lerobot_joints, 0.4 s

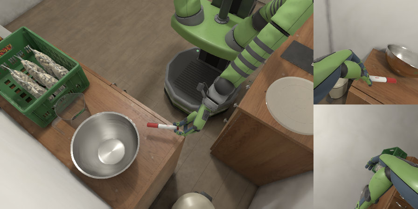R joints -15 -42 -16 141 -31 -5 90, 443 -301 1241, 71 71 -3, 70 -71 -4, 118, tips 15 -28 141, 23 110 144, 6 110 144. L joints -3 30 -5 115 6 -22 35, 731 185 872, 44 -58 -69, -81 -59 -2, 2, tips 16 -29 146, 16 -58 144, 7 -34 76. Torso joints 345. Camera 1039 326 1696, -37 -29 -88, -60 80 -1
{"right_j1.pos": -15.3, "right_j2.pos": -41.9, "right_j3.pos": -16.3, "right_j4.pos": 140.6, "right_j5.pos": -30.8, "right_j6.pos": -4.6, "right_j7.pos": 90.3, "right_grip.pos": 100, "right_thumb_x.pos": 15.1, "right_thumb_y.pos": -27.7, "right_thumb_z.pos": 140.8, "right_index_x.pos": 23.2, "right_index_y.pos": 110.2, "right_index_z.pos": 143.8, "right_middle_x.pos": 6.2, "right_middle_y.pos": 110.4, "right_middle_z.pos": 143.8, "left_j1.pos": -3.2, "left_j2.pos": 30.0, "left_j3.pos": -5.4, "left_j4.pos": 114.9, "left_j5.pos": 5.8, "left_j6.pos": -21.9, "left_j7.pos": 34.7, "left_grip.pos": 2, "left_thumb_x.pos": 16.5, "left_thumb_y.pos": -29.3, "left_thumb_z.pos": 146.3, "left_index_x.pos": 15.5, "left_index_y.pos": -58.5, "left_index_z.pos": 143.7, "left_middle_x.pos": 6.7, "left_middle_y.pos": -34.2, "left_middle_z.pos": 75.8, "t1.pos": 344.8}

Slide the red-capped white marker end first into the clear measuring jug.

{"right_j1.pos": -15.3, "right_j2.pos": -41.9, "right_j3.pos": -16.3, "right_j4.pos": 140.6, "right_j5.pos": -30.8, "right_j6.pos": -4.6, "right_j7.pos": 90.3, "right_grip.pos": 100, "right_thumb_x.pos": 15.1, "right_thumb_y.pos": -27.7, "right_thumb_z.pos": 140.8, "right_index_x.pos": 23.2, "right_index_y.pos": 110.1, "right_index_z.pos": 143.8, "right_middle_x.pos": 6.2, "right_middle_y.pos": 110.4, "right_middle_z.pos": 143.8, "left_j1.pos": -19.9, "left_j2.pos": 30.9, "left_j3.pos": -15.5, "left_j4.pos": 112.2, "left_j5.pos": 15.9, "left_j6.pos": -23.0, "left_j7.pos": 20.9, "left_grip.pos": 0, "left_thumb_x.pos": 15.4, "left_thumb_y.pos": -34.6, "left_thumb_z.pos": 145.9, "left_index_x.pos": 16.1, "left_index_y.pos": -52.4, "left_index_z.pos": 141.6, "left_middle_x.pos": 7.2, "left_middle_y.pos": -34.2, "left_middle_z.pos": 72.9, "t1.pos": 344.8}
